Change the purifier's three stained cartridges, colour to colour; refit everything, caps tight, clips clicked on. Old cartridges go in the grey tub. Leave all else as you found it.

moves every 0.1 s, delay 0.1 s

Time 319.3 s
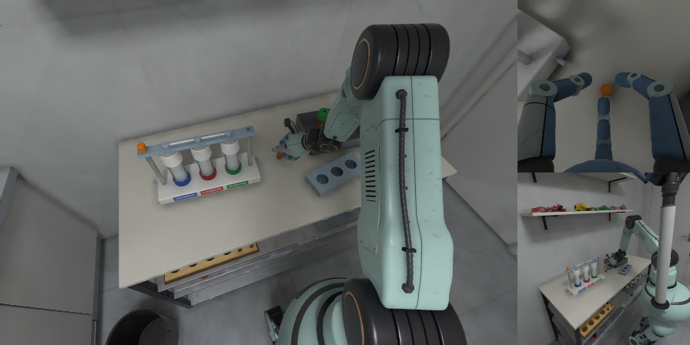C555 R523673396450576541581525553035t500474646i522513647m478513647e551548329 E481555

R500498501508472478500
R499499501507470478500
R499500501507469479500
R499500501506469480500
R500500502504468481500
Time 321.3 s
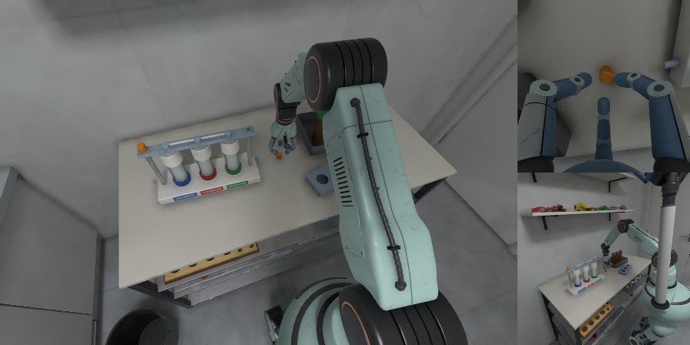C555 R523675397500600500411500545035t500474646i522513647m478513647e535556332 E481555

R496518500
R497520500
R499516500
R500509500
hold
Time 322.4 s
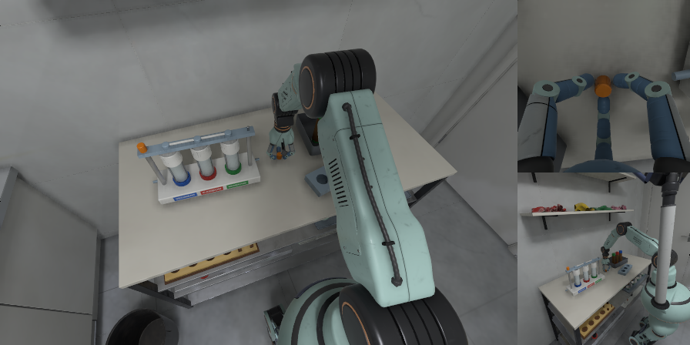C555 R522684397500600500411500545027t500478646i518511647m482510646e534562335 E481555

Rt500504500i496497500m504498500
Rt500504500i495498500m505497500
Rt500504500i495498500
Rt500501500i499500500m501499500
Rt500505498i493496496m506496496
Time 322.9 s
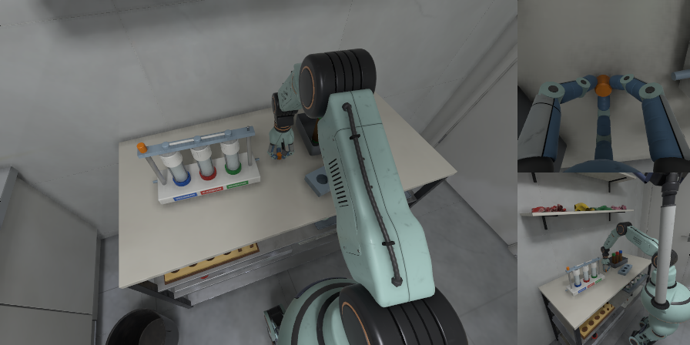C555 R522683397500600500411500545019t500482647i515508647m485509647e534561335 E481555

Rt500509495i487492492m513493492
Rt500513494i483490490m517490490
Rt500512494i485491491m516491491
hold
hold
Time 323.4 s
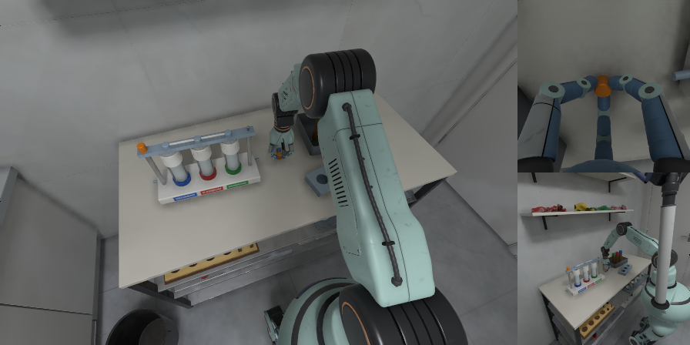C555 R522684397500600500411500545016t500483646i514507646m486508646e534562335 E481555

R500490500m515491491
R499477499
R496462496500499500500
R492451494499497500500
R489445492499496500500
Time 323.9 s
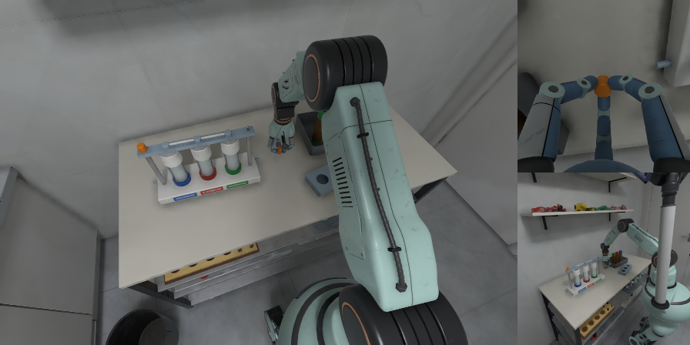C555 R520668396500600500410500543016t500483646i514507646m486508646e534551329 E481555

R487443490500495500500
R487444488500495500500
R485443488499494500500
R481446487499493500500
R476448486500493500500
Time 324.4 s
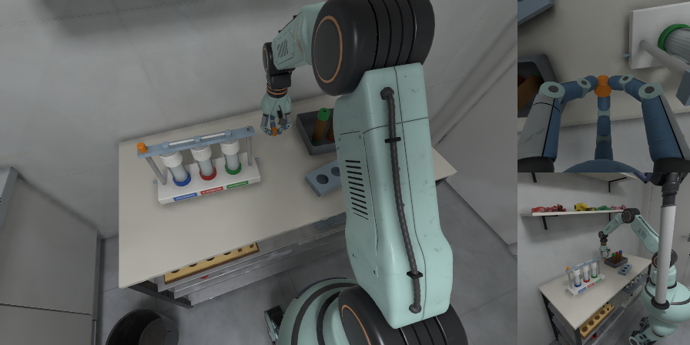C555 R512637389500600501406500533016t500483646i514507646m486508646e533534315 E481555

R468455483500494499500
R462465482499494499500
R464482486499495500500
R470495490500497501500
R484502495
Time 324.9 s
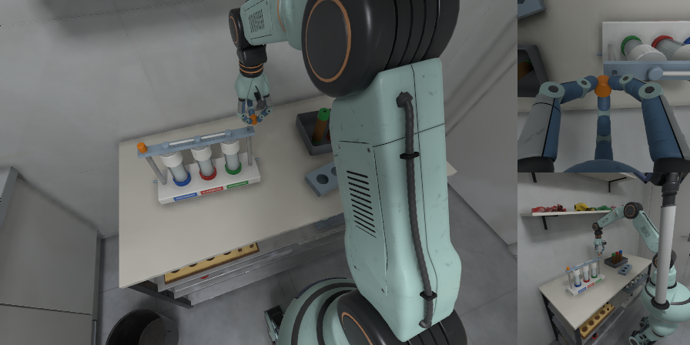C555 R494622381501600501403500524016t500483646i514507646m486508646e528529306 E481555

R496501498
Rt500512494i485492491m514490491
hold
R500501500
R499503500
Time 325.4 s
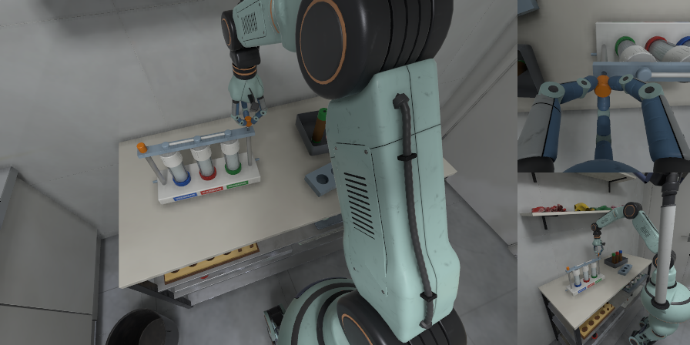C555 R493622380500600501403500524016t500483646i513507646m486508646e527529306 E481555

R499505500
R500507500
R500507500500500499500
R500507500
R499506500
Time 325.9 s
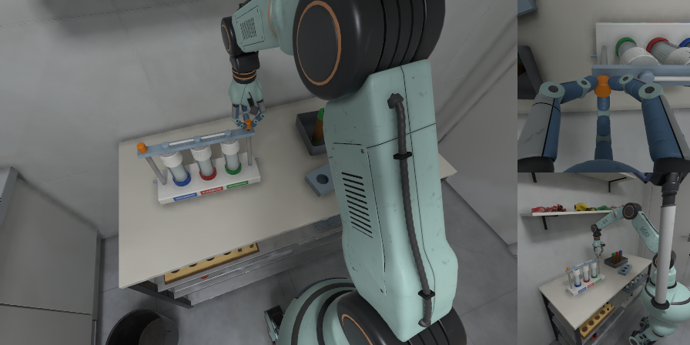C555 R493625380501600501403501524016t500483646i513507646m486508646e527530307 E481555

R500504500
hold
hold
hold
R499504500t500520489i476486484m524485483
R499509500500499500500t500530480i466480470m535479469
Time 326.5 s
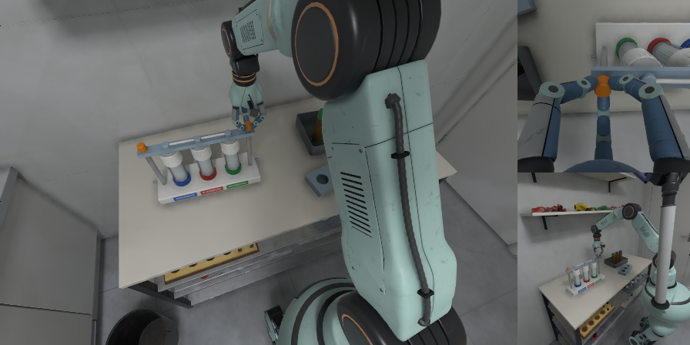C555 R493627380501600501403501524016t500483646i513507646m486508646e526530308 E481555

R500511500t500530479i465480469m536479468
R500512500
R500516500
R500519500t500528482i465480469m536479468
hold
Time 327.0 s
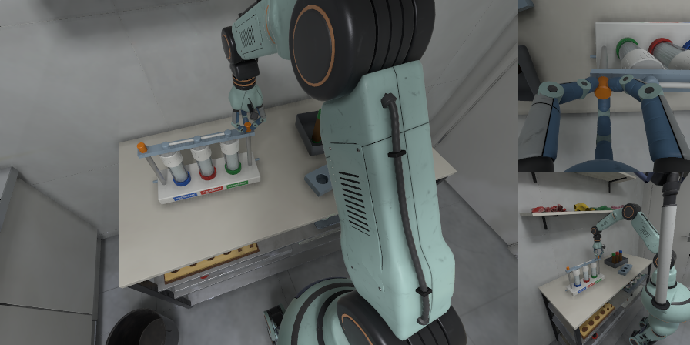C555 R492630381501600502403500523014t500484644i512507644m487508645e526531309 E481555

hold
R500512501
hold
R500511501
R500504501
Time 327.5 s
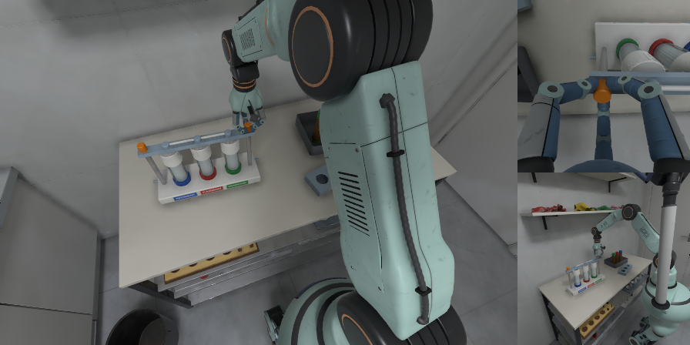C555 R493630381501600502403500523013t500485644i512505643m486508645e526531309 E481555

R500497501
R500497501
R500497501
hold
hold
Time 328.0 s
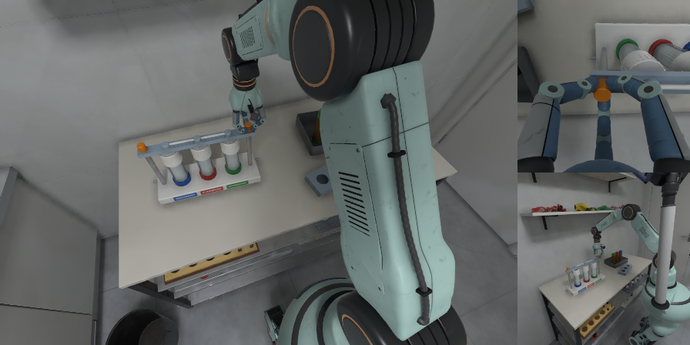C555 R493630380501600501403501523013t500484644i512504644m487508645e526531308 E481555

Rt500515492i480490487m520488487
Rt500500499i499500500m500499500
Rt500498500i501501500m498501500
Rt500496500i503502500m497502500
Rt500495500i506505500m494503500
